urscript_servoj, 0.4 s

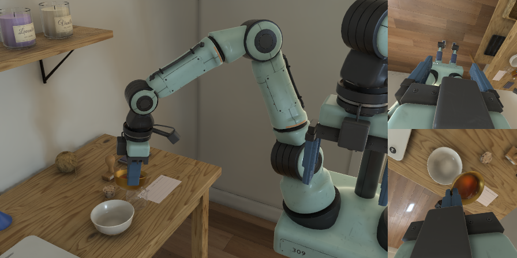R joints 22 -8 -22 105 -15 53 6, 181 -515 932, 7 -13 -99, -73 -69 4, 5. L joints -53 25 -6 52 -19 110 40, 296 -24 1154, 0 0 -100, 0 -100 0, 94. Torso joints 245. Camera 803 8 1470, -78 -44 -45, -49 87 0
servoj([0.3858, -0.1422, -0.3820, 1.8340, -0.2627, 0.9332, 0.1020]) # right
rq_move(241) # right
servoj([-0.9306, 0.4447, -0.1081, 0.9085, -0.3331, 1.9165, 0.7062]) # left
rq_move(0) # left
set_torso([0.245])

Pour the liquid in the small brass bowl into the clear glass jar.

servoj([0.3685, -0.2165, -0.4904, 1.8835, -0.0728, 0.8531, -0.0952]) # right
rq_move(255) # right
servoj([-0.9308, 0.4440, -0.1081, 0.9095, -0.3335, 1.9159, 0.7063]) # left
